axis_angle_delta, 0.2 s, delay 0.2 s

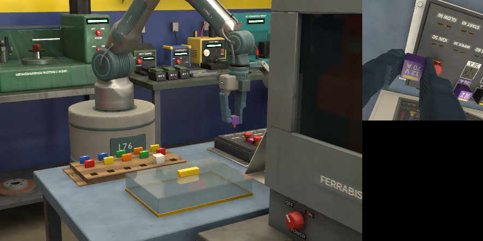R 539 223 121, 0 -1 -100, 2 100 -1, 27. Base. Camera 1811 -701 499, -85 48 -24, 49 87 0

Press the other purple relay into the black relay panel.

position: 1.1 11.9 -0.2; rotation: 0.98 -0.19 0.11 0.6; gripper: 0.0
